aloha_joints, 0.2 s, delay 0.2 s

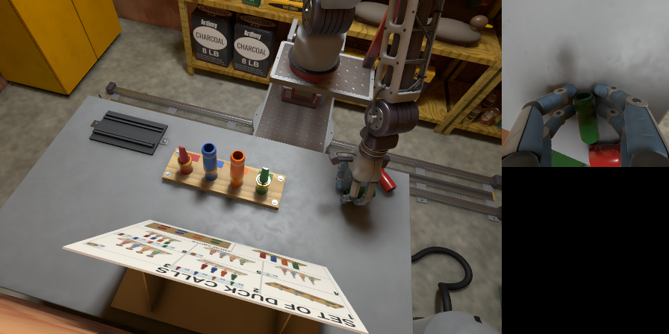R joints -22 27 122 -11 20 -166, 755 170 884, 19 0 -98, -94 -30 -18, 26, tips 19 -21 147, 18 21 147, -18 24 147, -18 -23 147. Torso joints 399. Camera 1188 -26 1583, -52 -8 -85, -26 96 6
[-0.382, 0.479, 2.138, -0.194, 0.352, -2.890, 0.20, 0.019, -0.021, 0.147, 0.018, 0.021, 0.147, -0.018, 0.024, 0.147, -0.018, -0.023, 0.147, 0.399]

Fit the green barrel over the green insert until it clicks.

[-0.382, 0.479, 2.138, -0.195, 0.352, -2.890, 0.04, 0.019, -0.012, 0.143, 0.018, 0.009, 0.142, -0.018, 0.010, 0.142, -0.018, -0.009, 0.142, 0.399]
